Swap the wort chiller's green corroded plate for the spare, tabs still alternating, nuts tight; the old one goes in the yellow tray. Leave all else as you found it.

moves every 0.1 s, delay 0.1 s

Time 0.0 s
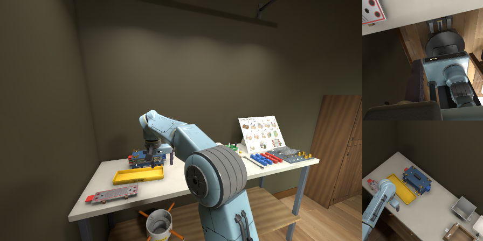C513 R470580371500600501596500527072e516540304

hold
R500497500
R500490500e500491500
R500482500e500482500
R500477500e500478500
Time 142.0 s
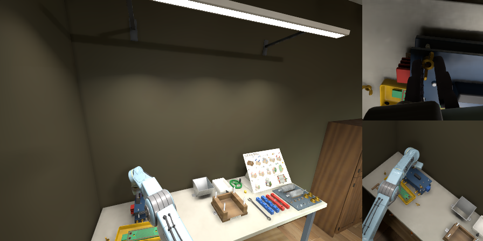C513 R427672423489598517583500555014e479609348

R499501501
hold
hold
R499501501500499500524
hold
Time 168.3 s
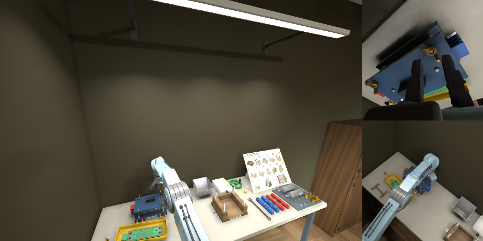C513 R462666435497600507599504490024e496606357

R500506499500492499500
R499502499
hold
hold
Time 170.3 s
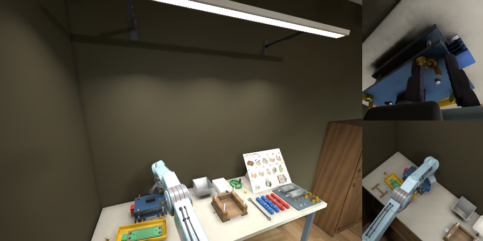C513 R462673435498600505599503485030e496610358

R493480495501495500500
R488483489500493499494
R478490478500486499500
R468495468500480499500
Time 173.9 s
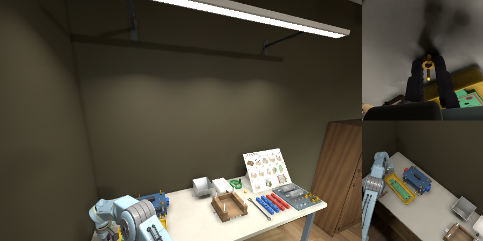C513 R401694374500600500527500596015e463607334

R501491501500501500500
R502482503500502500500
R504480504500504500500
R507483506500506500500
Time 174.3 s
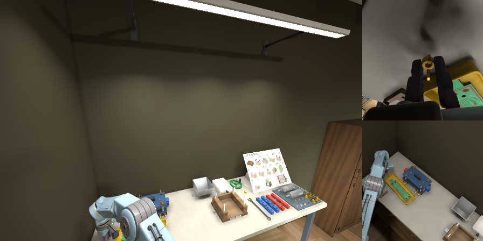C513 R402689375500600500529500596015e464605334

R512483511500511500500
R518480517500517500500
R525478524500524500500e518484509
R531478529500529500500
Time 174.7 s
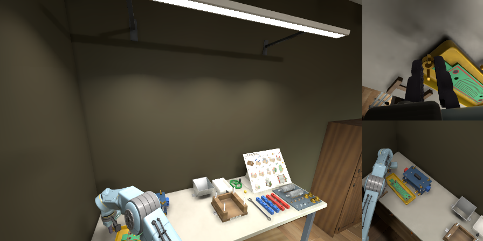C513 R408681380500600500548500588015e467599335

R532479530500530500500
R532479531500531500500
R533482531500531500500
R532485531500530500500
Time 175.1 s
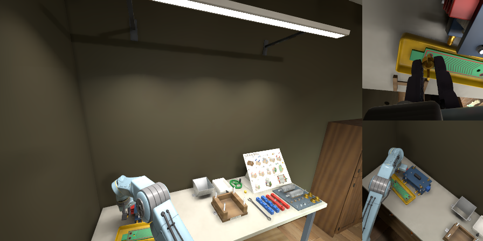C513 R422672393500600500582500557015e476593339

R526490525500525500500
R518495517500517499500
R509498508500508499500
R503500502500502500500
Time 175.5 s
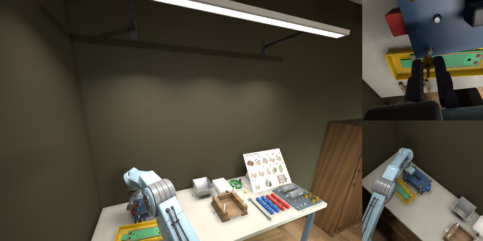C513 R432668403500600500596500528015e481591342

hold
R500500500500500500500
R500501500
R501506500
R502511499
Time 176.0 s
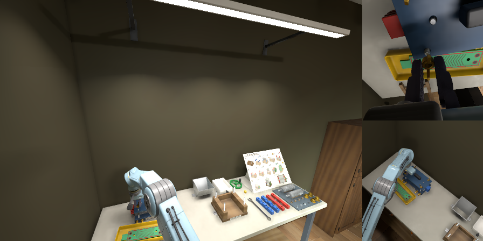C513 R432668403500600500596500527015e481591342

R502511499
R501508500
R500504500
hold
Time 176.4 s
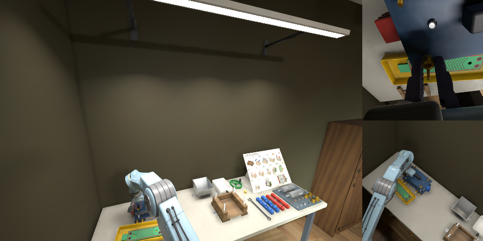C513 R433672403500600500596500527015e481592343

hold
R498501500
R497499500
hold
R499500500
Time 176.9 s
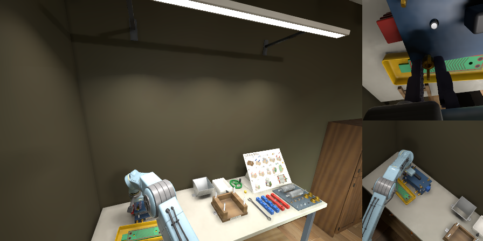C513 R432672403500600500596500527015e481593343

R500501501
R500502501
hold
R500501500
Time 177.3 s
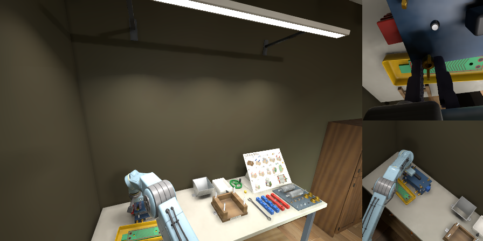C513 R432673403500600500596500527015e480593343

R500501500
hold
hold
R500501500500500500523
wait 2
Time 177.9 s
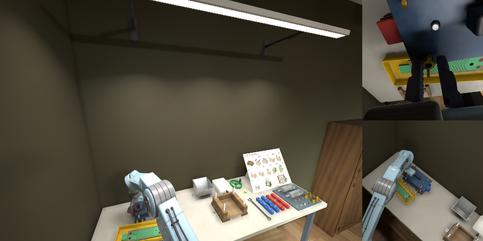C513 R432673403500600500596500528023e480593343

hold
hold
hold
R500500505
R498499514
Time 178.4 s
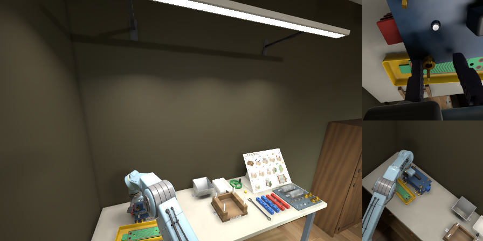C513 R432673403500600500596500527038e480593343

R503499518
R514500514
R520500502
R517500490
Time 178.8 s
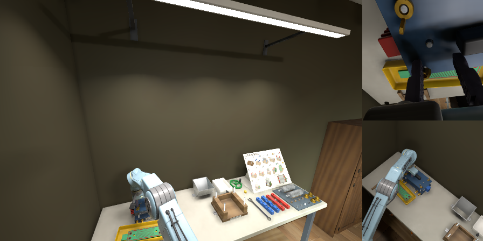C513 R434673409500600500596500527038e481598346

R512500482
R505500478
R495500479
R484500485
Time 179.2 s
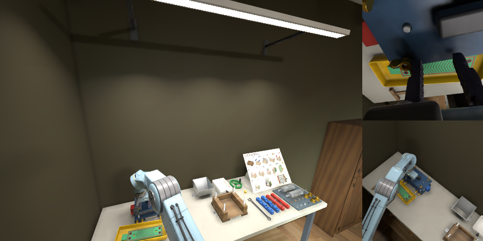C513 R440673403500600500596500527038e485588343

R479500497
R480500508
R487501517
R495501523
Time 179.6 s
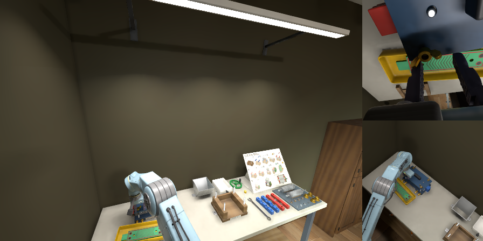C513 R433673401500600500596500527038e481591342

R505500521
R516500515
R520500503
R520500492
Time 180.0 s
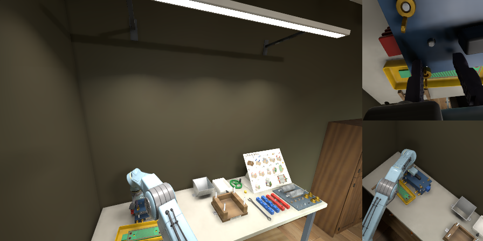C513 R434673408500600500596500528038e481598346

R513500483
R505500478
R495500479
R484500485
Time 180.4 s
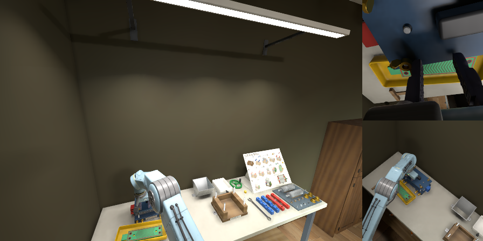C513 R439673403500600500596500527038e484588343

R479501496
R481501508
R488500518
R495500522
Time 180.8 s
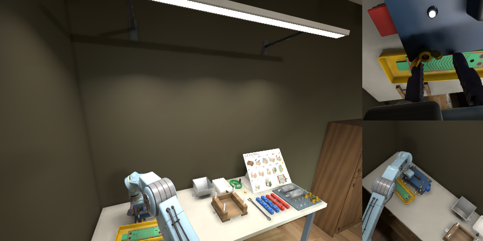C513 R433673401500600500596500527038e480591342

R505500521
R516501515
R521500504
R520500492
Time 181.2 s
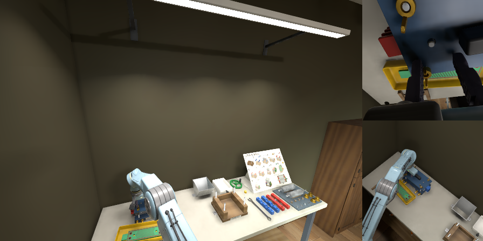C513 R434673408500600500596500528038e481598346

R513500482
R505500478
R495500479
R484500486
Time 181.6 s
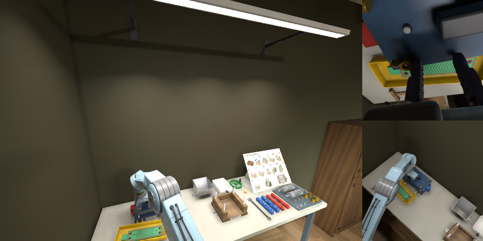C513 R439673403500600500596500527038e484588343

R480501497
R480501507
R487500517
R495501523
